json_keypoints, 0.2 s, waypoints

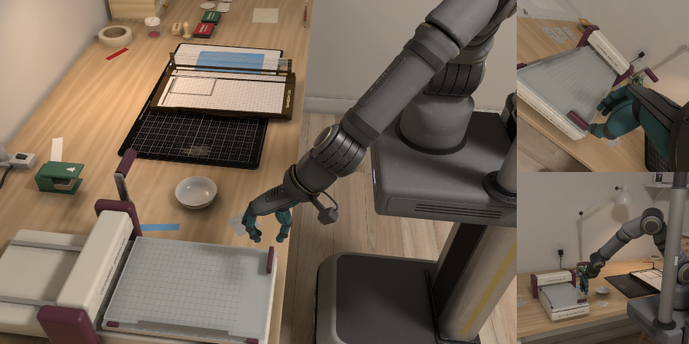R 374 315 130, -3 5 -100, 100 -1 -3, 26, tips 13 20 105, 18 59 105, 4 59 105. Camera 326 838 770, 9 -73 -68, -99 -13 0
{"arm": {"points": [377.5, 309.0, 249.4, 351.0, 315.1, 130.3, 396.8, 314.7, 128.9], "thumb": [12.6, 20.4, 104.5], "index": [17.8, 58.8, 105.2], "middle": [3.6, 58.7, 105.0]}}

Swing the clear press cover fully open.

{"arm": {"points": [375.5, 311.4, 245.5, 348.7, 317.8, 126.5, 394.7, 317.7, 125.0], "thumb": [13.0, 20.5, 104.1], "index": [17.5, 58.7, 104.8], "middle": [3.7, 58.9, 105.1]}}
